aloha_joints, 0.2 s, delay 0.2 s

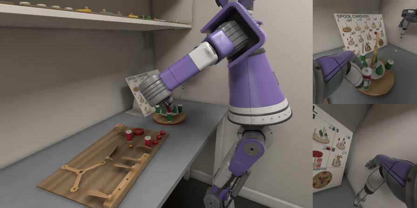R joints -63 132 30 108 25 -79 140, 490 -400 172, 27 -32 -91, 59 -69 42, 96, tips 15 -12 123, 21 106 124, 4 106 125, -13 107 122. L joints 62 45 -85 112 35 -35 74, 384 -8 110, -20 -51 -84, -95 32 3, 13, tips 15 -26 124, 15 -64 126, 7 -45 63, -10 -43 56. Torso joints 520. Base. Camera -135 899 501, 53 -78 -33, -84 -54 -4
[1.076, 0.778, -1.488, 1.958, 0.618, -0.608, 1.297, 0.14, 0.015, -0.026, 0.124, 0.015, -0.064, 0.126, 0.007, -0.045, 0.063, -0.010, -0.043, 0.056, -1.103, 2.303, 0.525, 1.885, 0.437, -1.381, 2.450, 1.00, 0.015, -0.012, 0.123, 0.021, 0.106, 0.124, 0.004, 0.106, 0.125, -0.013, 0.107, 0.122, 0.520, 0.000, 0.000, 0.000]

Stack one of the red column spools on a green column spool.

[1.073, 0.777, -1.487, 1.957, 0.615, -0.609, 1.298, 0.18, 0.015, -0.023, 0.124, 0.015, -0.067, 0.126, 0.007, -0.045, 0.063, -0.010, -0.042, 0.056, -1.103, 2.304, 0.525, 1.885, 0.437, -1.381, 2.450, 1.00, 0.015, -0.012, 0.123, 0.021, 0.106, 0.124, 0.004, 0.106, 0.125, -0.013, 0.107, 0.122, 0.520, 0.000, 0.000, 0.000]
